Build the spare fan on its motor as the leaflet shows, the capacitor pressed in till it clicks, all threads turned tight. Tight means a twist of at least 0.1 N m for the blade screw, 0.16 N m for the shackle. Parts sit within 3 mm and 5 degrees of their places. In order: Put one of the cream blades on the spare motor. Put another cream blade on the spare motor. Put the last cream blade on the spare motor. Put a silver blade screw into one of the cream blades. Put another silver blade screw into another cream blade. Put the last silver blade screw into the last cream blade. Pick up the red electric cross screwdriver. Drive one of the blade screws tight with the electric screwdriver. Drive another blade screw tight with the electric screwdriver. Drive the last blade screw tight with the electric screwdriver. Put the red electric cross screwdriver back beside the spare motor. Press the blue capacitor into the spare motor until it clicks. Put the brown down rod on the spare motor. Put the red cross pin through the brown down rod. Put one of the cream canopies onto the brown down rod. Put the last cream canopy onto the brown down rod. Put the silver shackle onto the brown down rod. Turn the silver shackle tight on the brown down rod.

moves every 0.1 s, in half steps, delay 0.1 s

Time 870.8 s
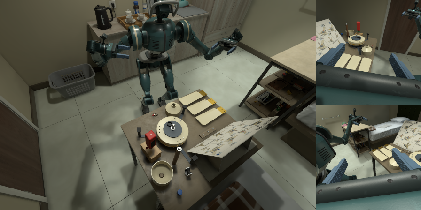C550 R461625459599516507509489401110e392671503 L611629479427516433435515574110e627679554

hold
R500494500 L500494500
R500480500e500480500 L500480500e500482500
R500464500e500464500 L500464500e500464500
R500452500e500454498 L500452500e502454500
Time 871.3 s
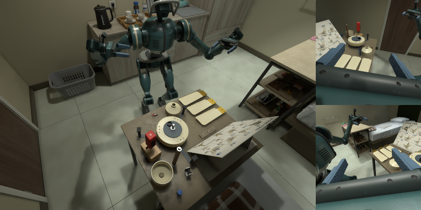C550 R461621459599515507509490401110e392669503 L611626479427516433435515574110e627678554

R500452500e498454498 L500452500e502454498
R500454500e498454498 L500454500e502456500
R500462500e500462502 L500464500e498462502
R500476500e505474503 L500478500e495472505
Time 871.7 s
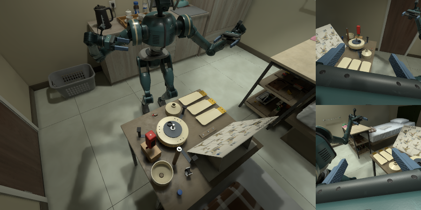C550 R461611459599516507509489401110e391659503 L611615479427516433435515575110e628668554

R500494500
hold
hold
hold
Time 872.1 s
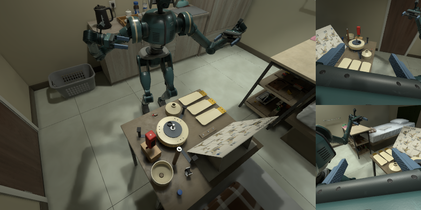C550 R461610459599516507509489401110e392656503 L611614479427516433435515574110e627664555

hold
B501499500
B503496499
B506492498
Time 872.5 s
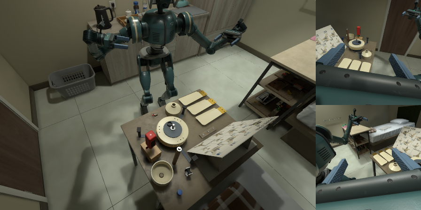C550 R461610458599516507509489401110e391656503 L610614478427516433435515575110e627664554

B509488497
B513483496
B516479494
B519476493
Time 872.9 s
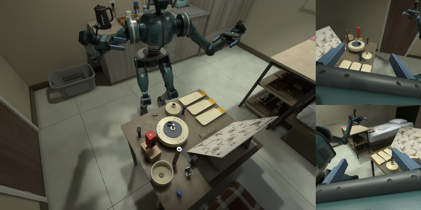C550 R456609453599516506508489401110e388656499 L606614472427516434436515575110e624664548

B521473493
B523470493
B525467492
B526465491
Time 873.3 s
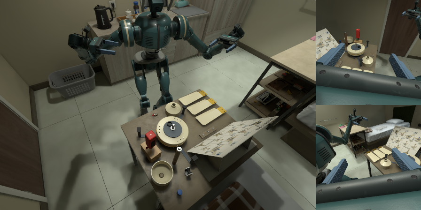C550 R445610441599516504506489401110e379656489 L595614456425516436437515577110e615664533

B528464490
B529463490
B529462490
B529461490
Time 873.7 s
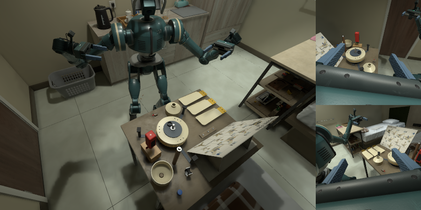C550 R428610424599516501502489401110e362656473 L579614434423516438440515579110e600664509

B529462490
B528463490
B527464491
B526466492
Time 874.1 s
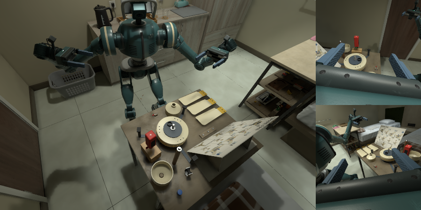C550 R415610411599516498500490401110e352656463 L566614417421516440442515580110e591664493

B525468492
B523471492
B520473493
B518476494
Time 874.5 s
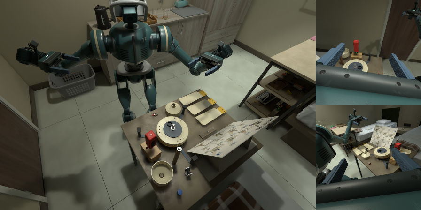C550 R400610398599516495497490401110e337656450 L551614400420516442444515582110e577664473

B515480495
B512485496
B509489497
B506493498
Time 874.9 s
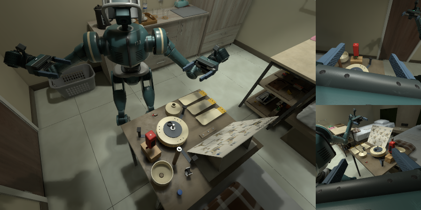C550 R394610392599515494496490401110e332656446 L545614393419516443445515582110e572664466

hold
hold
hold
R503504493503506504500 L518512501502500498477
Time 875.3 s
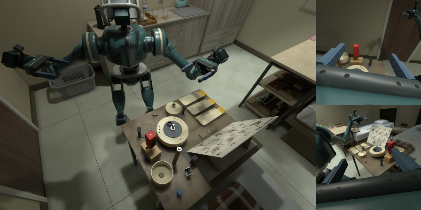C550 R393610391599516494496489401110e330656444 L544614391419516444445515582110e570664464

R505510483505512507500 L539526501505500495500
R509516474508518511500 L565542502509500492500
R512522467511524514500 L584552503510498490500
R513524461513528516500 L594560503510498488500
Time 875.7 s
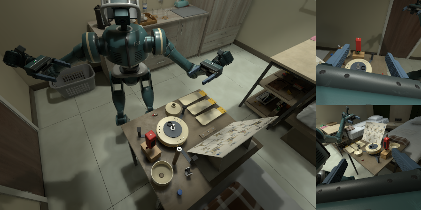C550 R394612387596522485486494401110e329654445 L554621392420522444446513583087e572663466

R513526461513530516500 L594562505510500488500e528466529
R513526461513530516500 L593564507512500488500e534454538
R513526461513530516500 L588566516514498485500e532452541
R511526461514530518500 L577570530514498485500e528458550
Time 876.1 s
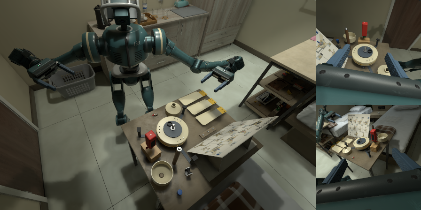C550 R398619378586538466463501407110e326647447 L577636394423535447447511584087e579654475

R509526462514530518500 L564576547514498485500e523470555
R511524463513530516500 L557582556515498485500e516474562
R511524463513530516500 L552582561515500483500e511478557
R509524464514530518500 L551582564515500483500
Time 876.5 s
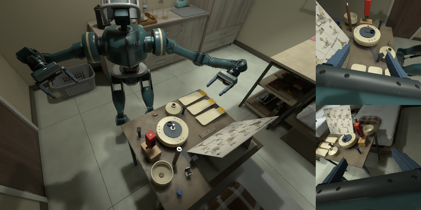C550 R400624370571552453443504418110e323635446 L590653405428549451447508585087e583648487

R509524464514530518500 L549582566515498483500
R509524464513530516500 L546582569517498485500e503482548
R509524464513530516500 L536578571515500485500e501484549
R508522468511528514500 L518570572514500485500e491506551
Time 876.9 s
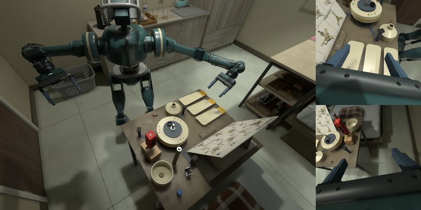C550 R402629363555564446428504431110e322621444 L598669419434561456447505585087e583646495

R509520470511526514500 L500564575512500488500
R508516476508522513500 L489562583512500488500
R507512482506516509500 L485562592512500488500e465532574
R502506491505508503500 L481560593512500490500e461522576
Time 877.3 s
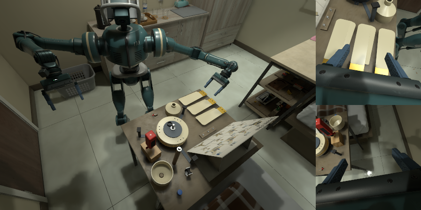C550 R404634357537573443416500445110e327601439 L598683436441571461447503585087e579651507

L480558589512500490500e463508574
R498500500500500500500 L483548574511500492500e469500561
R500500500 L488534555507500495500e475502541
L493520530504500497500
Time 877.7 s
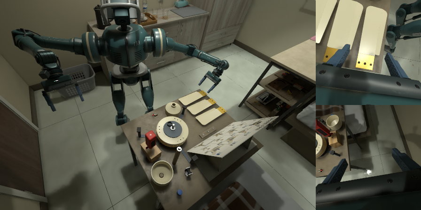C550 R404634356535574443415500447110e328598437 L595694454447578466447500585087e571654523

hold
hold
hold
hold
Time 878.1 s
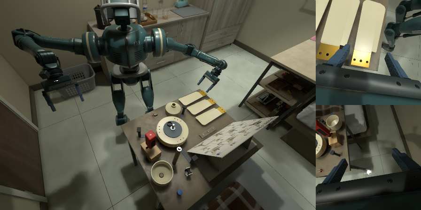C550 R404634356535574443415500447110e328598437 L594696456447579467447500585087e569654526

hold
R498500500 L500500498
hold
hold
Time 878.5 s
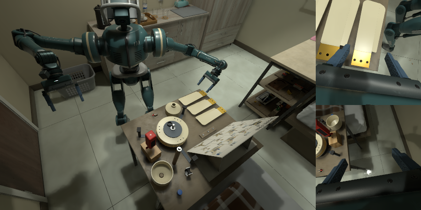C550 R403634356536574443415500447110e328598437 L594696456447578467447500585087e569654525

hold
L495512495500500498500
L490526490
L481540485
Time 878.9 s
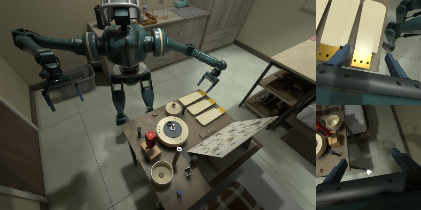C550 R403634356535574443415500447110e328598437 L593698455448579467447500585087e568655525

L474548482
L472548483
L475540484
L484528489
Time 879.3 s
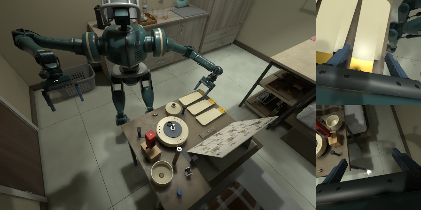C550 R403634356535574443415500447110e328598437 L588707452448579467447500585087e567658525

L491516494
hold
hold
hold
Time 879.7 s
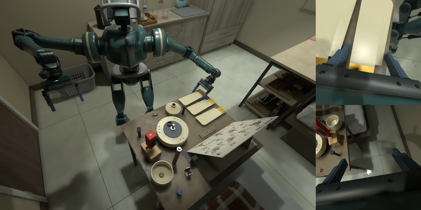C550 R403634356535574443415500447110e328598437 L586710451448579467447500585087e566659525

L500500500500500500460
L500500500500500500460
L500500500500500500460
L500500500500500500490
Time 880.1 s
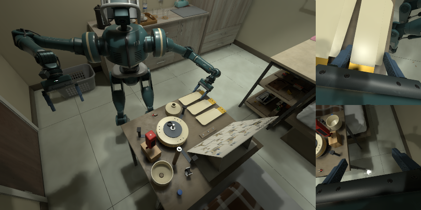C550 R403634356535574443415500447110e328598437 L586710450448579467447500585075e566659525

L498502500500500500490
L498502500500500500490
hold
L500502500
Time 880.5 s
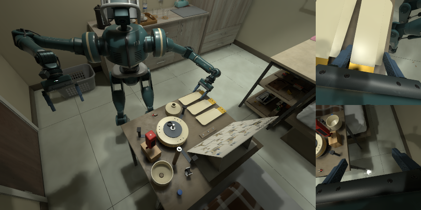C550 R403634356535574443415500447110e328598437 L586710451448579467447500585074e566659525

hold
hold
hold
hold
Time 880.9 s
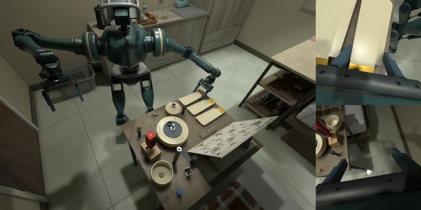C550 R403634356536574443415500447110e328598437 L586710451448579467447500585074e566659525

L500490500
L500474500
L495452495500502500500
L486440488500504500500
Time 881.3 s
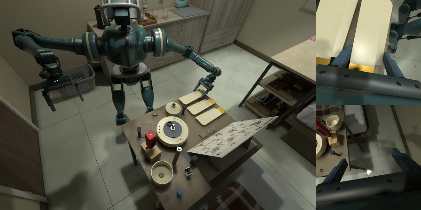C550 R404634356535574443415500447110e328598437 L586704450448579467447500585074e567658526

L466436472500506500500
L449440457500508500500
L437442445500512500500
L429446438500514502500
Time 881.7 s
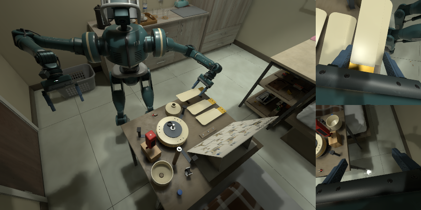C550 R403634356535574443415500447110e328598438 L576691441447580471453500588074e570655523

L425450435500514502500
L425456435498514500500
L424466433498514500500
L424478431498514502500
